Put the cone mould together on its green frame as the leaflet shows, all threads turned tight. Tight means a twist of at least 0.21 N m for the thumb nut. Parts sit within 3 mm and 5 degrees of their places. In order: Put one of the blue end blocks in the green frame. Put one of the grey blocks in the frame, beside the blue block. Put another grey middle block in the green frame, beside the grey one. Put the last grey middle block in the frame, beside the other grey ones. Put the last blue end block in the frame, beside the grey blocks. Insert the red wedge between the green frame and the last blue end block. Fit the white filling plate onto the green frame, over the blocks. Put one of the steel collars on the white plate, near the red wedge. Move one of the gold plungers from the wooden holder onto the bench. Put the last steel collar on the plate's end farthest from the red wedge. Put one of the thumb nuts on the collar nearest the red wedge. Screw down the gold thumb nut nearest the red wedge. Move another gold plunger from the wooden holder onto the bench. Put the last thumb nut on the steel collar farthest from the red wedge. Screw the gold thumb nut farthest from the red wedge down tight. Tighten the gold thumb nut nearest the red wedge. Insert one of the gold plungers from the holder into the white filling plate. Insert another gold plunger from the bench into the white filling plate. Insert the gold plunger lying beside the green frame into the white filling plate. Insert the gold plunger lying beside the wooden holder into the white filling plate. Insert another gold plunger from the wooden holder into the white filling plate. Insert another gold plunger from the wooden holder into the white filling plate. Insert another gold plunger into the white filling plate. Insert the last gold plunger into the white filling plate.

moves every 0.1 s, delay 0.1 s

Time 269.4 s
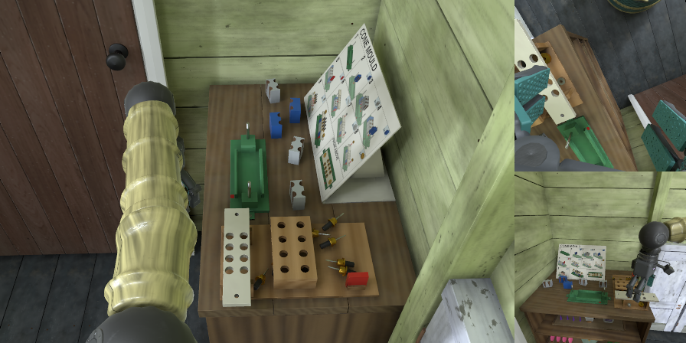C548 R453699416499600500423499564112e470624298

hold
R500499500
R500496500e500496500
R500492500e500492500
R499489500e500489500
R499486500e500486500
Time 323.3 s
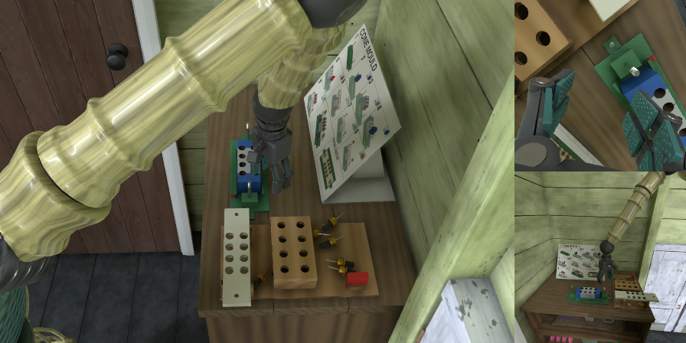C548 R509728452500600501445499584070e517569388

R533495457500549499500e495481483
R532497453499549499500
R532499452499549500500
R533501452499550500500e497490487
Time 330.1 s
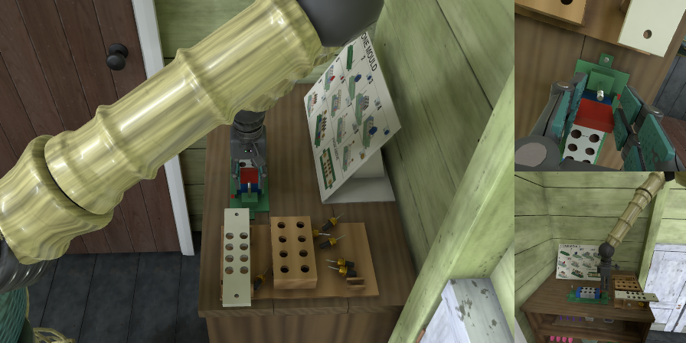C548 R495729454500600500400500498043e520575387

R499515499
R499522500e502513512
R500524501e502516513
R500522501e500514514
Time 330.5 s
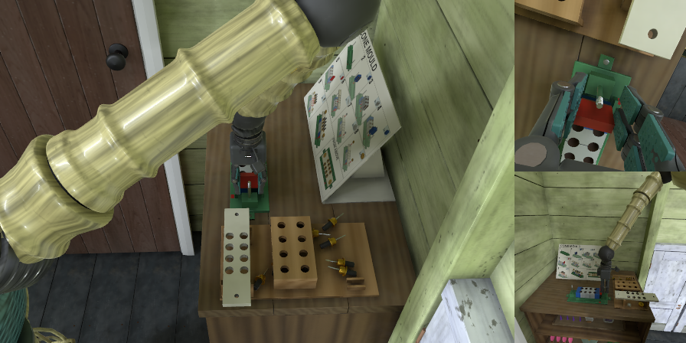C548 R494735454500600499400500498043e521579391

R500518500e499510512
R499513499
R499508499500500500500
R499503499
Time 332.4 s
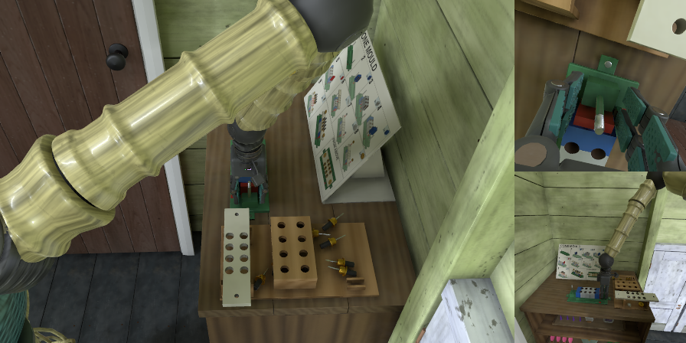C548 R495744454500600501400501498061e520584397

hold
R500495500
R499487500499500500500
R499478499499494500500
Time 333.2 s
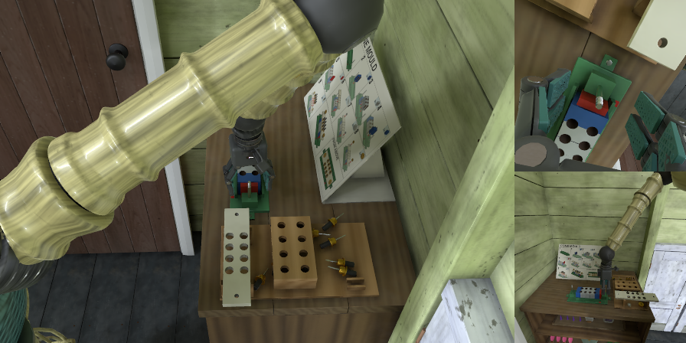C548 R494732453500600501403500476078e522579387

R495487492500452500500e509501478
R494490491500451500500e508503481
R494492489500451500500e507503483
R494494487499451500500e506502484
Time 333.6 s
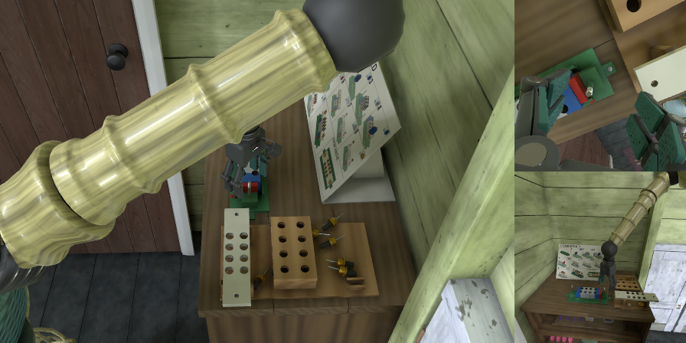C548 R492726450500600500441500419078e526578378

R494494487499452500500e506502483
R495494486500452500500e506502482
R495495485500451500500e505501483
R496496486500451500500e505502485
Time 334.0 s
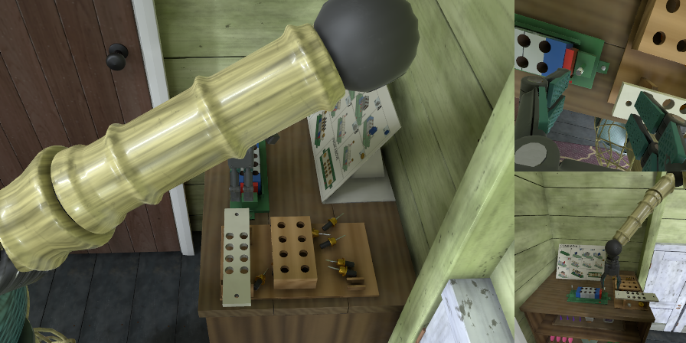C548 R490724444500600500510500400078e528579370

R495497486500451500500e504502485
R497498486500452499500e504502486
R497499485499452499500e504501486
R498500486499453500500e503502488
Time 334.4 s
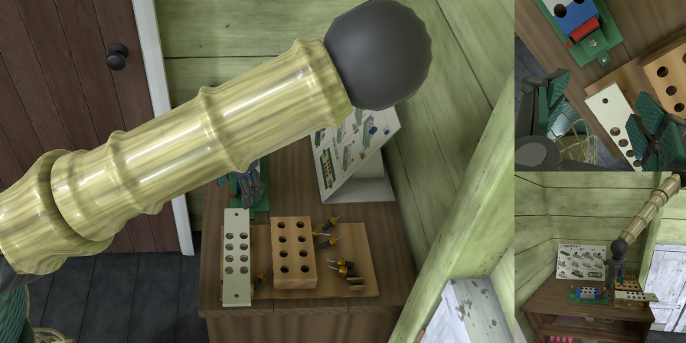C548 R488722438500600501574500433078e530580363

R498502487500455500500e502502490
R499502490500464500500e502500492
R499502493500476500500e501500496
R499501497499487500500e500500500
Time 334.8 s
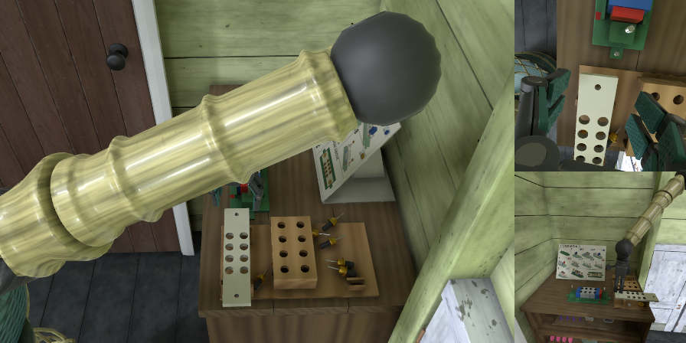C548 R488723432500600501599500490078e531581359

hold
hold
R499501499
R498508498500499500500
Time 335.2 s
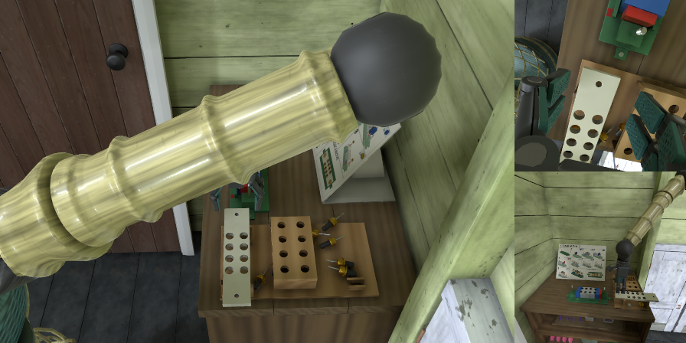C548 R488723432500600500600500502078e531581359

R498518498
R498526499e504515515
R499528500e505518516
R499522499
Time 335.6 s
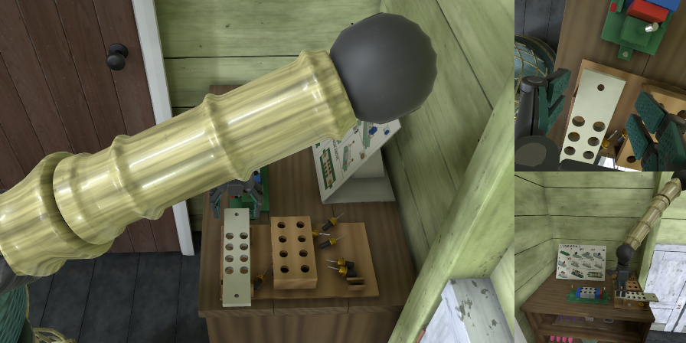C548 R487730431500600499600500503078e532584363

R499513499
R499506500
R499501500501500500500
hold
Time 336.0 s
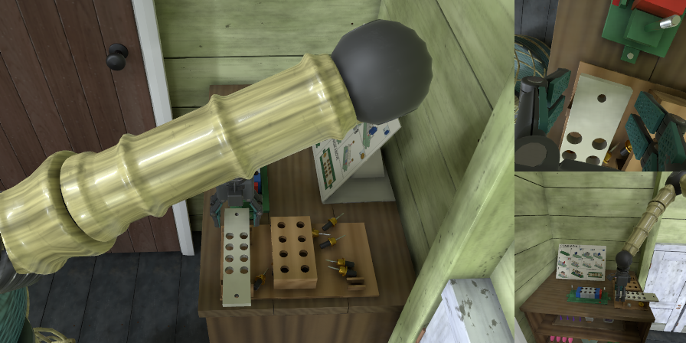C548 R487737431500600500600500503078e533588368

hold
R500500500500500500468
hold
hold
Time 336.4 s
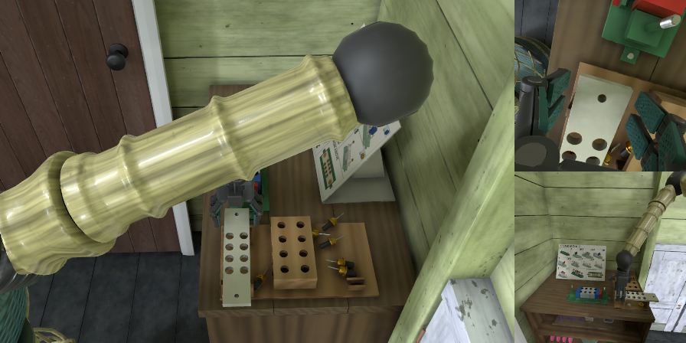C548 R487737431500600500600500503078e533589367

hold
hold
hold
R499498500
R499492500
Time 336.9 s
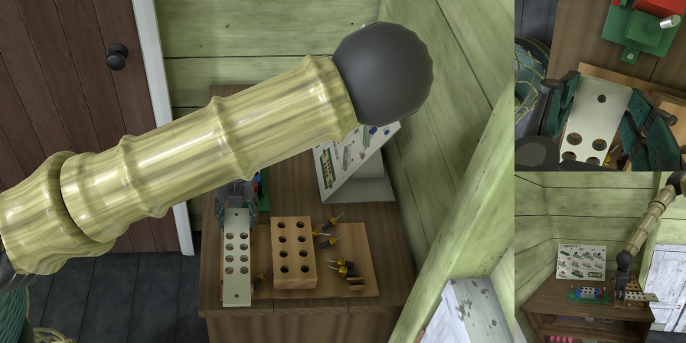C548 R487737431500600500600500502058e533589367

R499486499499499498500
R497482494494496493500e488480514
R493483487489492488500e480476533
R489490480484490484500e475481552
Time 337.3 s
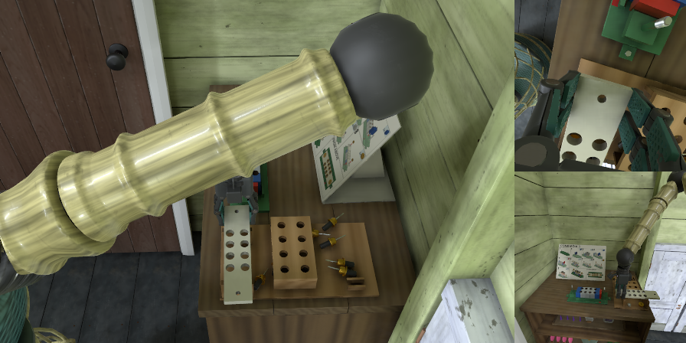C548 R487733429504600498600496505058e531584368

R486498473481488481500e468487571
R485504471479488481500e460495584
R486509472478488482500e454505589
R486512473477489483500e449518590
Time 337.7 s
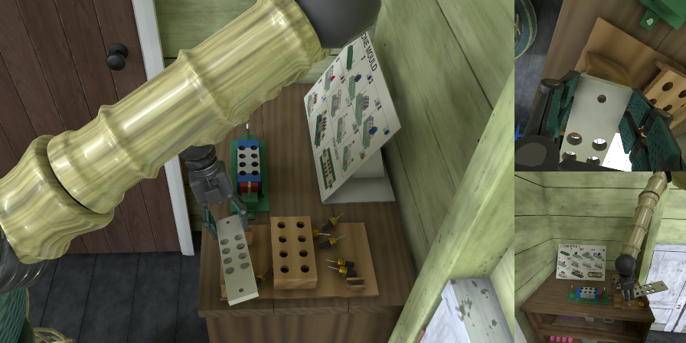C548 R482731419531592476594476525058e518578395

R487514474475489483500e445531589
R488515476474490483500e444543583
R489517479474491484500e446552573
R491516483476492486500e451553559
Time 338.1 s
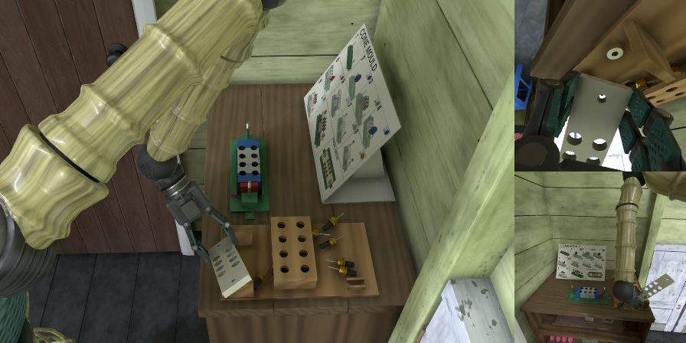C548 R477736408556568454580467550058e497589431

R494511488482495490500e465542538
R496506493489497494500e481526520
R498503496495499497500
hold
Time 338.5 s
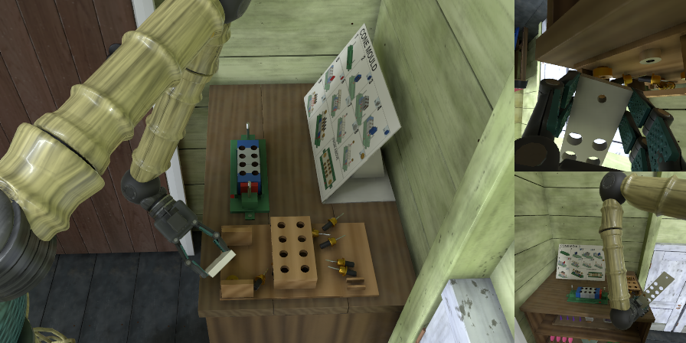C548 R474741403569544443571472565058e482607449

hold
R500498500500500501500
R501496498500498502500
R503493494500496504500
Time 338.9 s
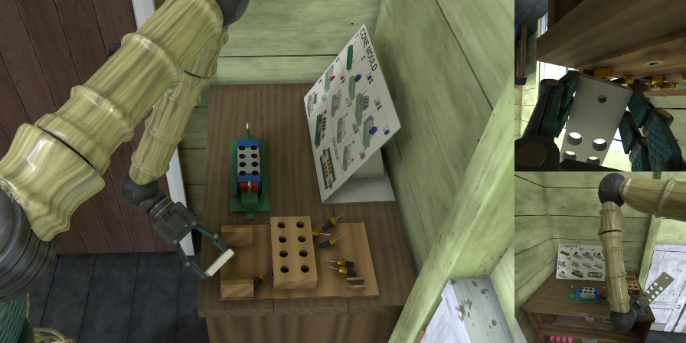C548 R474742403570543443571472565058e482608450

R506487490500493507500
R507483487500492509500
R506484488500493508500
R503490492500495505500e509486489
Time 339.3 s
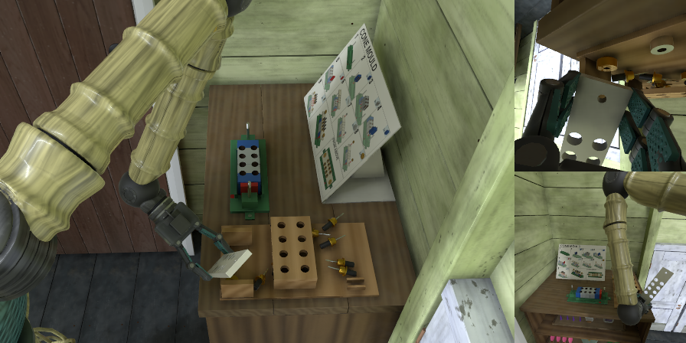C548 R477737399570551450567479571058e485600445

R501495496499497502500
R500498499
hold
hold
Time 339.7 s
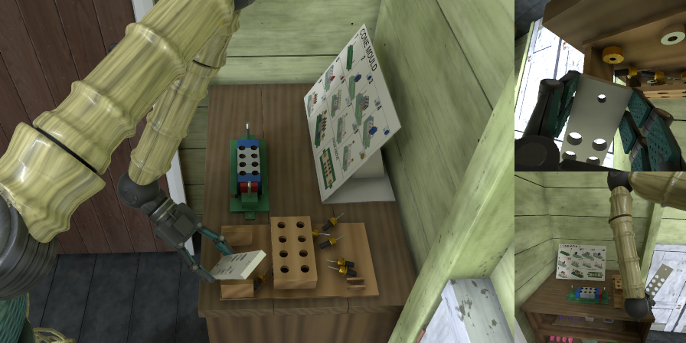C548 R478734396570554453564482575058e487596442

hold
hold
R499497504504503501500
R497494509509508502500
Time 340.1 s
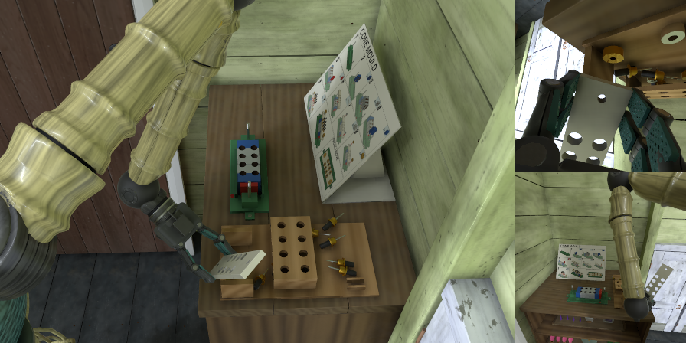C548 R478734396570554453564482575058e487596442

R497489516517516500500e522473471
R497485523524523496500e524469465
R499482526528529493500e522468462
R500481525528532490500e519471464
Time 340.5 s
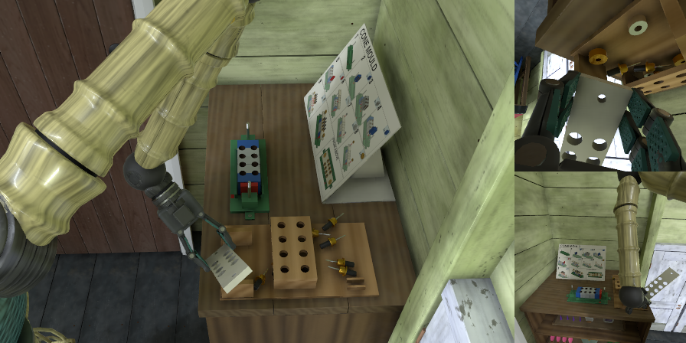C548 R477730403560565454578465552058e495586431

R501481523528535488500e517475466
R503482520527535488500
R503483517525536488500
R502484515524538487500e510483473
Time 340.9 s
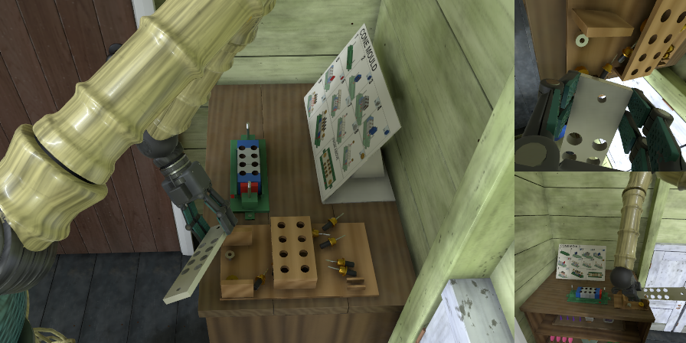C548 R477723413549575456580442489058e502574416

R502484513523539487500e510486473
R502485510521539488500e508485475
R501486508520540488500e506486477
R499487507520540488500e505487478
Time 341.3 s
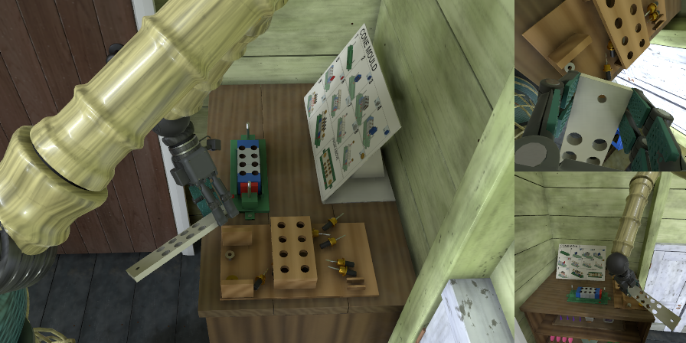C548 R478716418539582458544443430058e506567404

R498488504518541488500e503487479
R497488502517542489500e502487480
R496489500516542489500e501487480
R495490499515542490500e500487481
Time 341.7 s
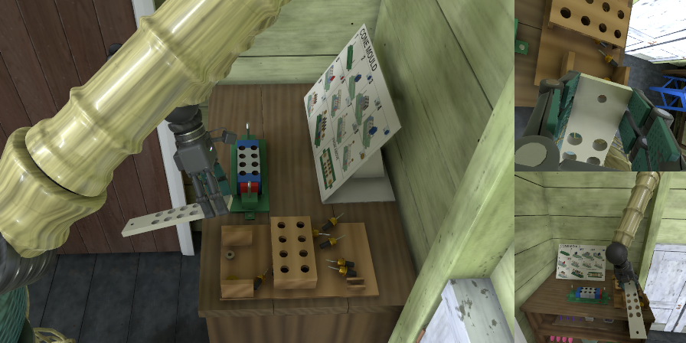C548 R478711421529587461482465408058e507561395

R493492497514543491500e500488482
R491492496512544491500e499487483
R490493494511544492500e497487485
R489494493510545493500e496487485
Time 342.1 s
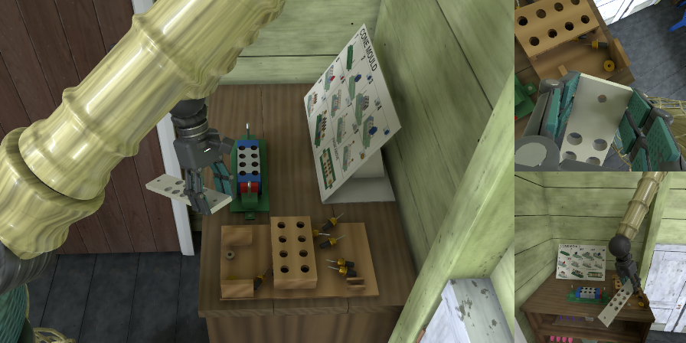C548 R475707420519591464425490435058e506556388

R488495492509545493500e496488486
R488497491508545493500e495488487
R487498491506546495500e494489488
R487499491505546496500e494489489
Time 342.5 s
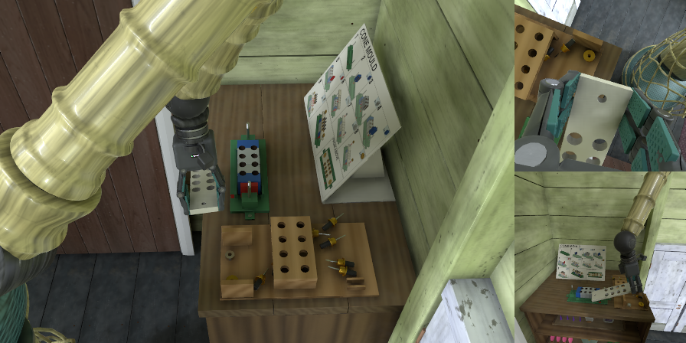C548 R470706416506594468400506497058e504550383

R487501491504546497500e496492489
R487502490502546498500e498493489
R487504490500546501500e504498487
R488505492499545503500e511503482
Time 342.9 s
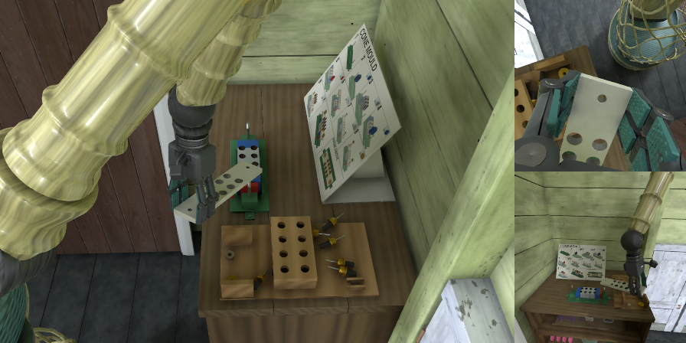C548 R465706412490596474422509562058e501546379

R490506494498544507500e523513472
R493507495498540511500e533523461
R495506497499531514500e537529455
R497504499501521516500e534531454
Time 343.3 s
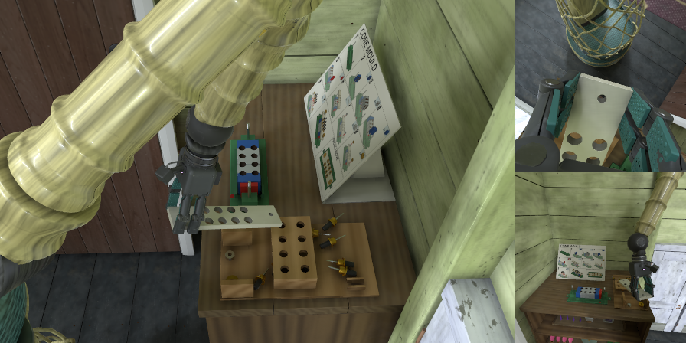C548 R460709410466593485475507597058e511552368

R498502500503514516500e530532455
R498501501504510514500
R499501500503505508500
hold
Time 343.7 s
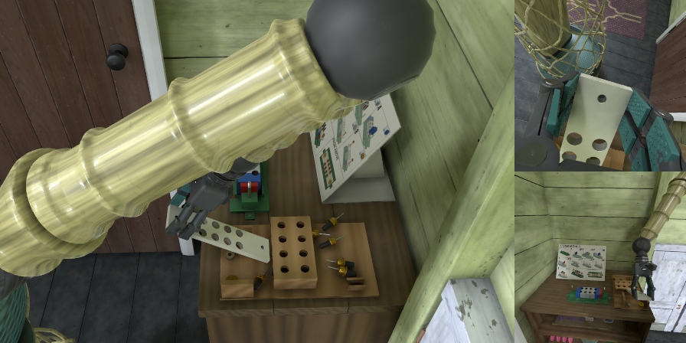C548 R460711410443582499499501600058e524566347

hold
hold
hold
R499499499500500499500
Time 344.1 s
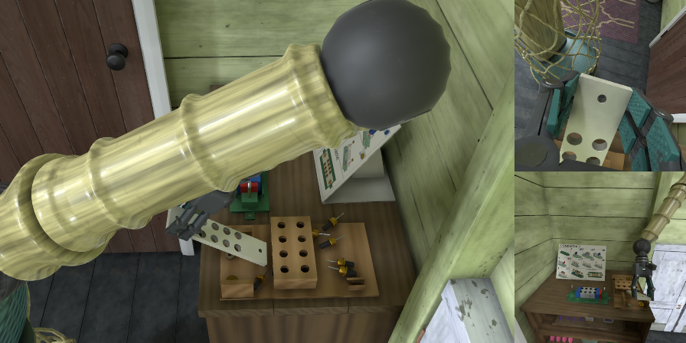C548 R460711410441581500500500600058e526569345

R500501500
R499504501
R498508502
R497511502
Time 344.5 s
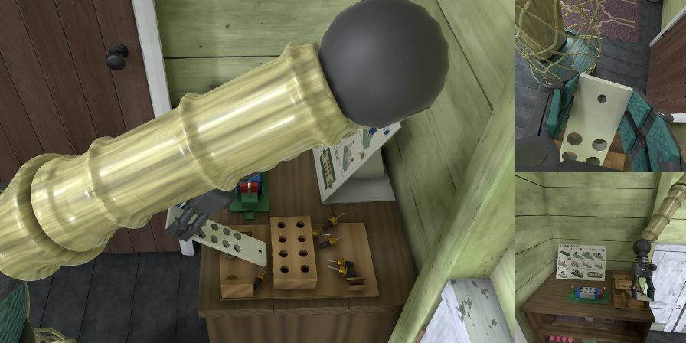C548 R459712410441581500500500600058e526569346

R498513501
R500513501
R504509499500500500500
R509504497e505507490
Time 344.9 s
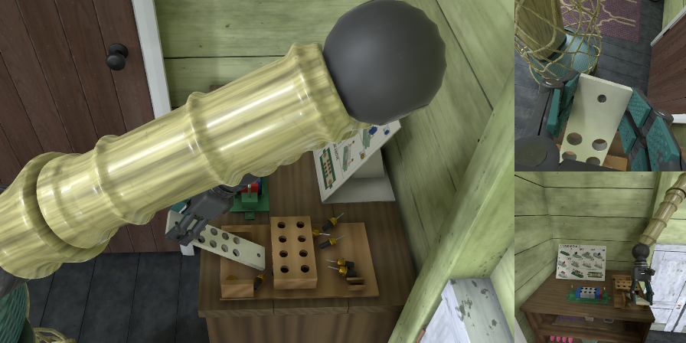C548 R459718410441581500500500600058e528573351

R511502495500499498500e502502490
R510504494500499496500e497494501
R506508496500499494500e492487517
R501513497500499491500e487482535
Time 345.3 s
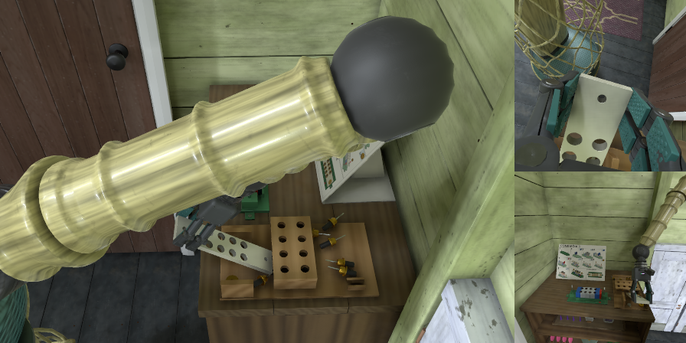C548 R463720408443582500499500600058e529574348

R498517496500499488500e480479552
R499520496500500486500e472477567
R500521496501500486500e467481574
R502520497501499487500e464487574
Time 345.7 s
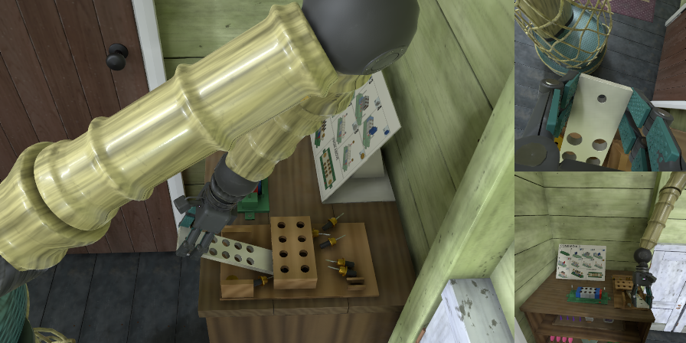C548 R464727407456590499498500600058e522567368

R504518497500499489500e465492568
R507516497500500490500e467497558
R510513497501500492500e471500548
R511511498501500493500e474502541
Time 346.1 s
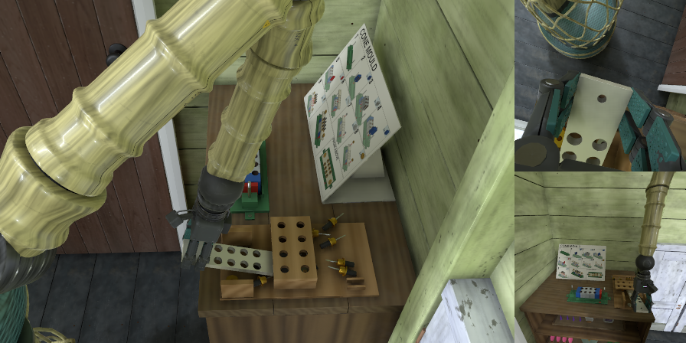C548 R466736406472596499497500600058e509564395

R513510499500500493500e480503533
R514509499500500493500e484504526
R514507500500500495500e488504519
R514506500500500496500e491503514
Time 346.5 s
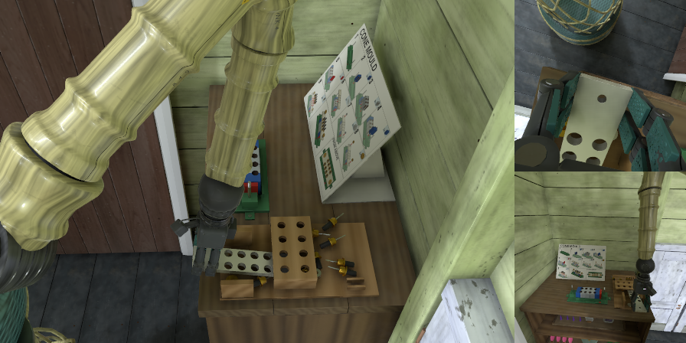C548 R471740405481598500497500600058e502565408

R514505501500500496500e494503510
R514504502500500496500e495502507
R515503502500500497500e496502505
R515503502500500497500e499502502
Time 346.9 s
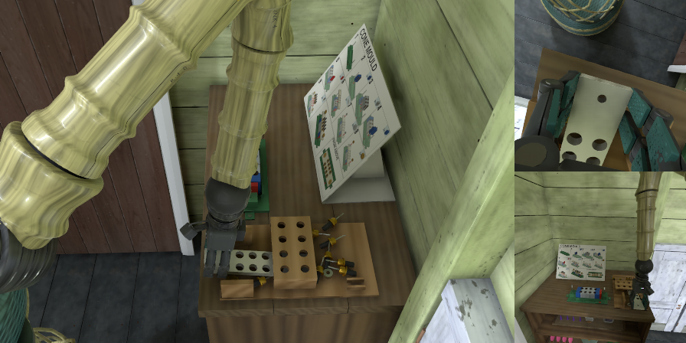C548 R477743405485599500497500600058e500567412

R513502502e499502502
R510502503500501498500e499501503
R506501502e498501502
Re497500503
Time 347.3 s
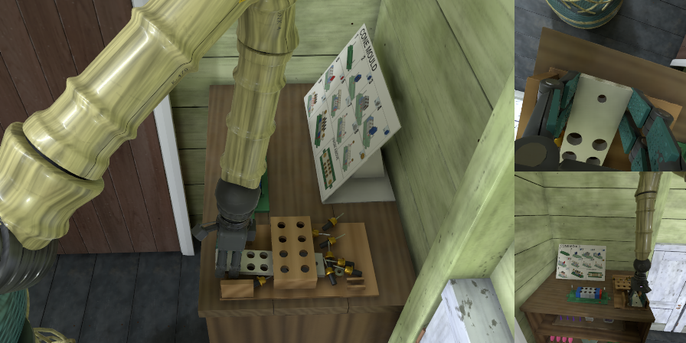C548 R483744406488599500498500600058e501568412

Re497499503
Re497499503
R500499500e497500503
Re498499502
